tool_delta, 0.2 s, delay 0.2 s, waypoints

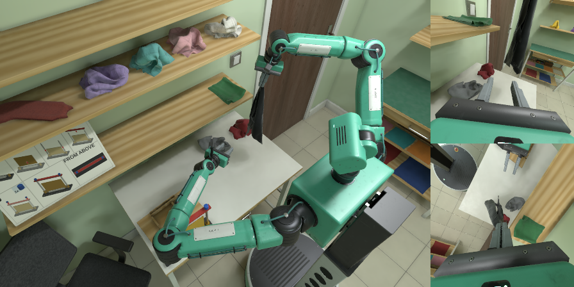R 200 795 994, -20 98 1, -97 -20 16, 2. L 47 1078 852, 50 31 81, 85 1 -53, 40. Base. Camera 1405, -1 77 63, 100 1 0

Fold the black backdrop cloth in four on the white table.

R500500500500500500498 L502507525500500500496 B500500500
